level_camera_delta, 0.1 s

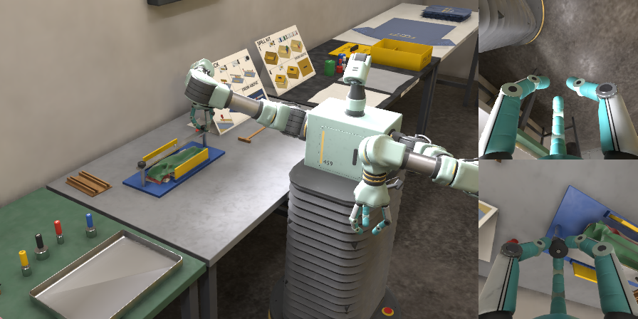R -142 896 1938, 0 100 0, -61 0 -80, 24, tips 0 -20 146, 19 9 146, -16 9 145. L 355 851 1183, 0 100 0, 83 0 -56, 31, tips 0 23 147, 20 -12 147, -21 -12 146. Base. Camera 1822, 0 48 88, 100 0 0

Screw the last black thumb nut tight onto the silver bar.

R500500499500567500485t500509496i489497496m509494496 L500500500500500500501i500500500m500499500 B500500500
